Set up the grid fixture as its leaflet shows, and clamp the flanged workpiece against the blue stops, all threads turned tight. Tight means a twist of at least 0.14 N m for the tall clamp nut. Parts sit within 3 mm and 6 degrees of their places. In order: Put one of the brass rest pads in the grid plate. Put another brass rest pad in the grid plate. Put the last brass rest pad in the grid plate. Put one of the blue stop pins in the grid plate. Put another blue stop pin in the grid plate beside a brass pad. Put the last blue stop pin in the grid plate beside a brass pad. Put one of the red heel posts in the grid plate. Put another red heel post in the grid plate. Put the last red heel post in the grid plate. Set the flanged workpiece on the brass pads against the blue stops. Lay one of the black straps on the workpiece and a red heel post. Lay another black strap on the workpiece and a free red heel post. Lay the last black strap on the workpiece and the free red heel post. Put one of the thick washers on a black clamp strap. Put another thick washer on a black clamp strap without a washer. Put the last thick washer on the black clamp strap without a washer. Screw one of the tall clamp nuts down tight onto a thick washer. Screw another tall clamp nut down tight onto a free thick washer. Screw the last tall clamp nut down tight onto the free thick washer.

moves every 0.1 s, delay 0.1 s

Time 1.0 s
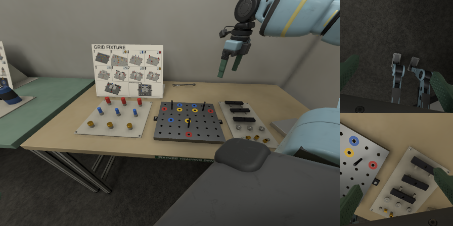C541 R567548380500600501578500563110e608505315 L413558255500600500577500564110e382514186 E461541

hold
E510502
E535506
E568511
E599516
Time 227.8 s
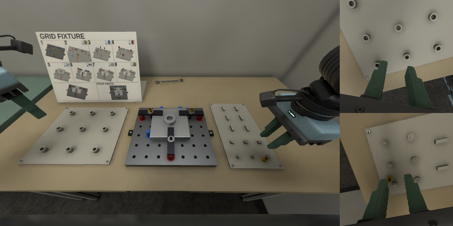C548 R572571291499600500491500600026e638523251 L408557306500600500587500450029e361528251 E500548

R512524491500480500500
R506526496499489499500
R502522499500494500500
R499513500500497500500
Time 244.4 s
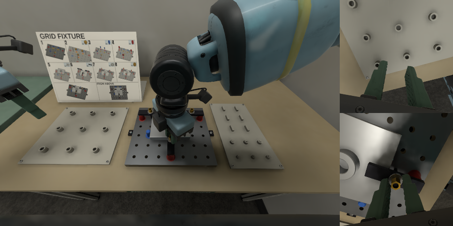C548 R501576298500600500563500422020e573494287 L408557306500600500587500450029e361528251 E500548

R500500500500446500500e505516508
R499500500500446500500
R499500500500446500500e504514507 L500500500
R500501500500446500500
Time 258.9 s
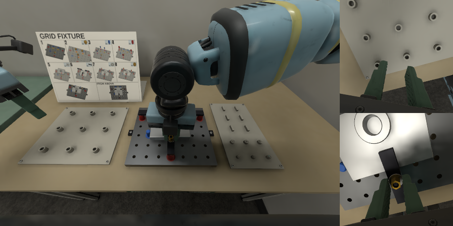C548 R501577298500600500600500502020e576503292 L409557306500600500587500450029e361528251 E500548

R500500500500446501500e504513505
R500500500500447500500
R500500500500446500500e501513505
R500501500500446500500
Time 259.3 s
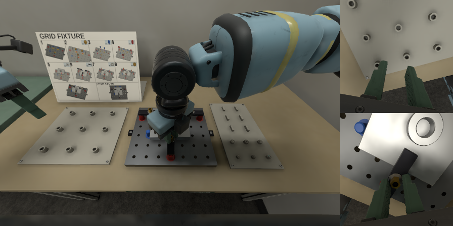C548 R501577298500600500568500573020e577509294 L409557306500600500587500450029e361528251 E500548

R500500500500445500500e501512504
R500500500499446500500e501509503
R499500500500446501500
R500500500500446501500
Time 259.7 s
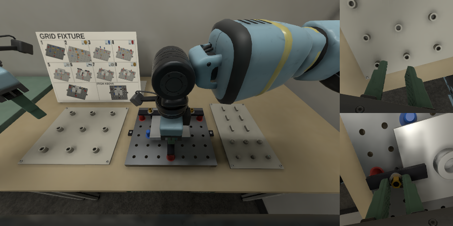C548 R501577298500600500494500600020e578514296 L409557306500600500587500450029e361528251 E500548

R500501500500446500500e500510503
R500500500500446500500
R500500499500446500500e500508502
R500500500500446501500
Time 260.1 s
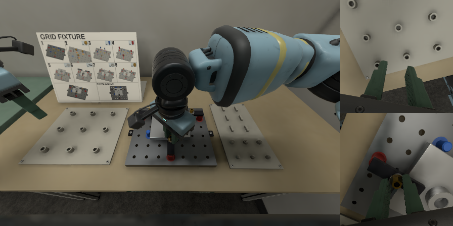C548 R501577298500600500424500565020e578519297 L409558306500600500587500450029e361528251 E500548

R500500500500446501500e499509502
R500500500500445500500
R500500500500445500500e500505501
R500501500500446501500
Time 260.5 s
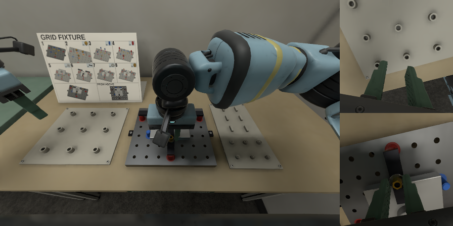C548 R501578298500600500401500490020e578523298 L409558306500600500587500450029e361528251 E500548

R500499500500446501500
R500499500500454500500e498504501
R500501500500475500500
hold
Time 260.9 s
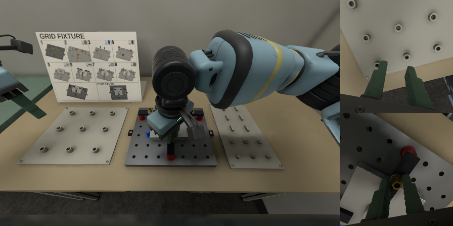C548 R501577298500600500431500428020e578526298 L409557306500600500587500450029e361528251 E500548

R500500500
hold
hold
R500500500500500500480
hold
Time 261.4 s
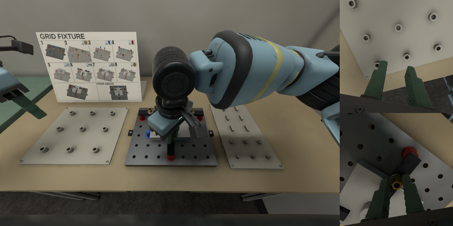C548 R501577298500600500432500426020e578526298 L409557306500600500587500450029e361528251 E500548

hold
hold
R500500500500502500500
R500500500500518500500
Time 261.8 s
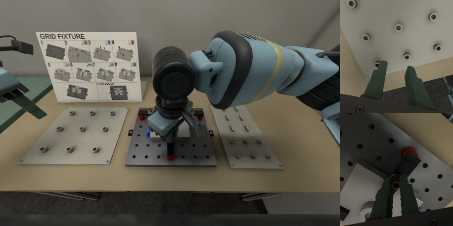C548 R501577298500600500432500426012e578526298 L409557306500600500587500450029e361528251 E500548

R500500500500539499500
R500500500500551499500e499493499
R500500501500553499500
R501500501500553500500e500491498
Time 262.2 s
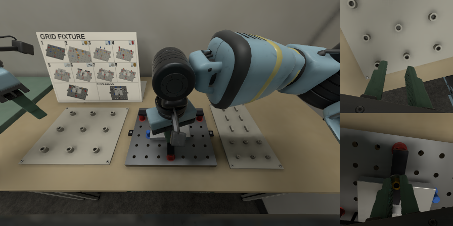C548 R501577298500600500403500476012e578525298 L409558306500600500587500450029e361528251 E500548

R501500501500553499500
R501501501500553499500e500488497
R501501501500553499500
R501501501500554499500
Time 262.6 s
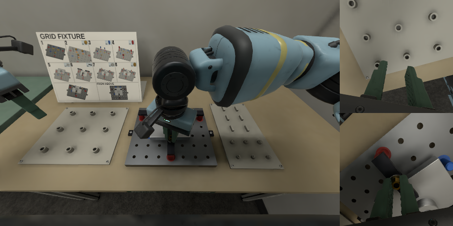C548 R501576298499600500414500551012e578520297 L409557306500600500587500450029e361527251 E500548

R502501500500554499500
R502501500500553498500e499487497
R502501500500553498500
R502501500500553498500
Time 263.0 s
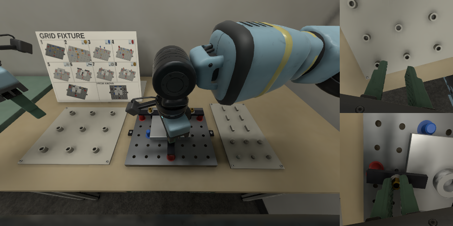C548 R501577298499600500487500599012e578515296 L409557306500600500587500450029e361528251 E500548

R502501500500553499500e498490497
R502501500499553499500
R502501499499554499500e498488496
R502501499499554499500
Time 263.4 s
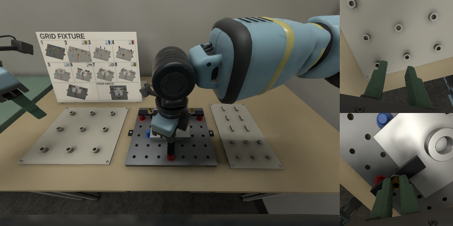C548 R501577298499600500553500585012e578512295 L409557306500600500587500450029e361528251 E500548

R502501499499553499500e497486495
R502501499499553498500
R502501499499553498500
R502501499500548499500e496488495
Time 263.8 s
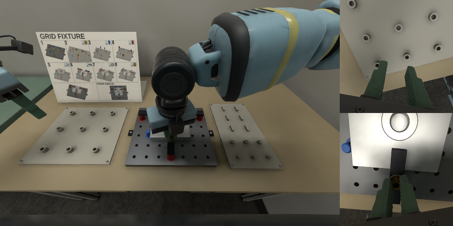C548 R501577299499600500599501512012e576505293 L409557306500600500587500450029e361528251 E500548

R502501499500542499500
R501501499500535499500
R501501499500529499500e496491496
R501501499499524499500
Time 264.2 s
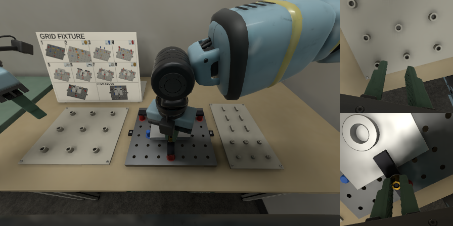C548 R501577299500600500593501464012e575502291 L409557306500600500587500450029e361528251 E500548

R501501499499521499500
R501501499500514500500
R501501499500506500500
hold
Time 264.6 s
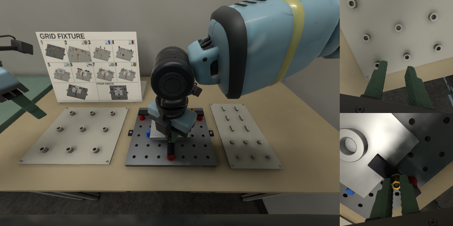C548 R501577298499600500582501443013e575500290 L409557306500600500587500450029e361528251 E500548

hold
R501501499499501499513
hold
R500500500500500500500
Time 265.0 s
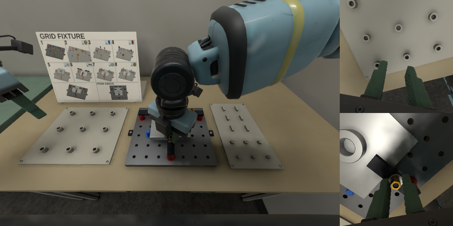C548 R501577298500600500581500442025e575499290 L409557306500600500587500450029e361528251 E500548

R500500500
R500495500
R500483500
R502471500500500500525e508495496
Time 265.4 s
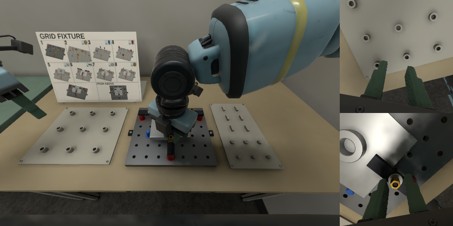C548 R501575298500600500582500442026e575499290 L409557306500600500587500450029e361528251 E500548

R509464500e516500497
R521466500e525501495
R537476499e540508493
R549487498e550512489
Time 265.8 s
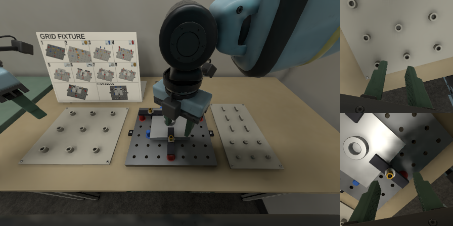C548 R508561298500600500581500442051e582498288 L409557306500600500587500450029e361528251 E500548

R555493498
R556494498
R555495497
R555495497
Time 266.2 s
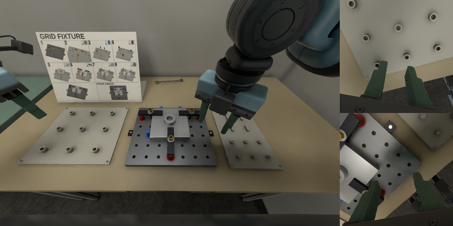C548 R531558297499600500581501442051e604503281 L409557306500600500587500450029e361528251 E500548

R556494498e544512467
R555494498e540513465
R554494498e536516465
R548496498e530516468
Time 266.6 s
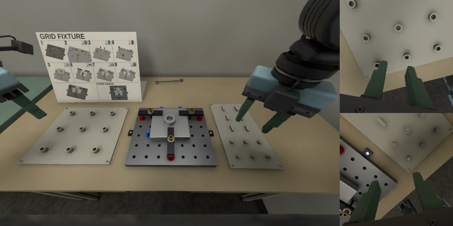C548 R558555296499600500581501442051e627511263 L409557306500600500587500450029e361528251 E500548

R536497499
R522498500
hold
R502500500
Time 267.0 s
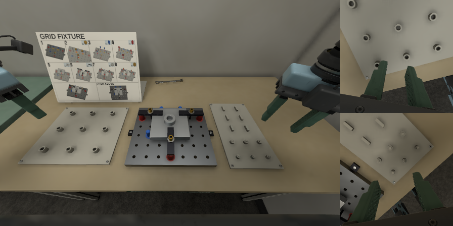C548 R569554295500600500581500442051e633515256 L409557306500600500587500450029e361528251 E500548

hold
hold
hold
hold
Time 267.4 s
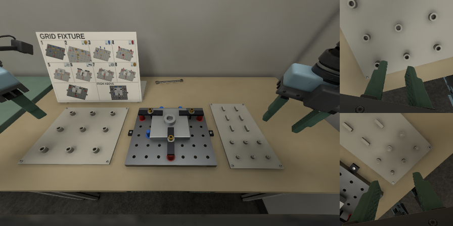C548 R569554295500600500581500442051e633515256 L409557306500600500587500450029e361528251 E500548

hold
hold
hold
hold
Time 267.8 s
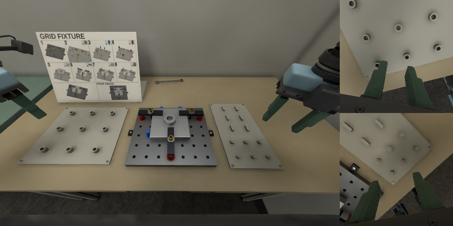C548 R569554295500600500581500442051e633515256 L409557306500600500587500450029e361528251 E500548

done
